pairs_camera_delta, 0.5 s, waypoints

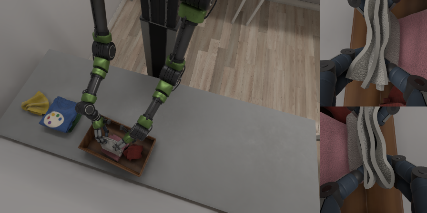R -340 208 916, 22 96 20, -23 25 -94, 8, tips 0 -10 147, 12 14 148, -12 16 147. L -260 240 905, -76 57 33, 23 -24 94, 8, tips 0 10 148, 12 -15 148, -12 -16 147. Base. Camera 1835, 1 -34 -94

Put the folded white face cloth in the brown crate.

R: position x=+5 y=-7 z=+21 rotation rx=+5.4 ry=+2.1 rz=-0.7 grip=-8 thumb thumb_x=+0 thumb_y=+9 thumb_z=-4 index index_x=+0 index_y=-9 index_z=-3 middle middle_x=+0 middle_y=-7 middle_z=-2 | L: position x=+6 y=-7 z=+21 rotation rx=+5.8 ry=+1.9 rz=-0.7 grip=-8 thumb thumb_x=+0 thumb_y=-11 thumb_z=-5 index index_x=+0 index_y=+10 index_z=-3 middle middle_x=+0 middle_y=+6 middle_z=-2 | base forward=+0 left=+0 turn_left=+0.0
